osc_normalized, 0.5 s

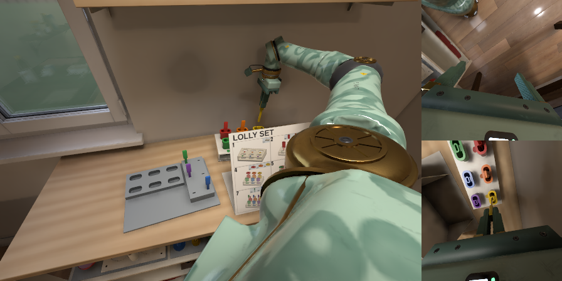R 295 -720 1036, 1 1 -100, 68 -74 0, 7. L 323 430 799, 0 0 -100, 0 100 0, 110. Base. Head -54 43. Camera 102 -68 1415, 43 -60 -68, -81 -58 0

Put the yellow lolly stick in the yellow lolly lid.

[-0.023, -0.037, -0.099, 0.000, 0.000, 0.000, 1.00, 0.000, 0.000, 0.000, 0.000, 0.000, 0.000, -1.00, 0.000, 0.000, 0.000, 0.000, 0.000]
